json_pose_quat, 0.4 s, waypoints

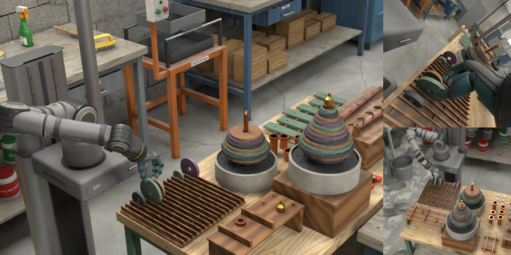R 335 49 111, 0 1 -100, 0 100 1, 26, tips 13 20 105, 18 58 105, 3 59 105. Base. Camera 1501 -949 1089, -62 63 -47, 73 68 -4
{"arm": {"position": [0.335, 0.049, 0.111], "rotation": [0.001, -0.002, 1.000, 0.003], "gripper": 0.026, "thumb": [0.013, 0.020, 0.105], "index": [0.018, 0.058, 0.105], "middle": [0.003, 0.059, 0.105]}, "base": [0.000, 0.000, 0.000]}

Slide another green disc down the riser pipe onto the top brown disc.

{"arm": {"position": [0.335, 0.049, 0.089], "gripper": 0.012, "thumb": [0.013, 0.027, 0.105], "index": [0.018, 0.050, 0.105], "middle": [0.003, 0.051, 0.105]}}
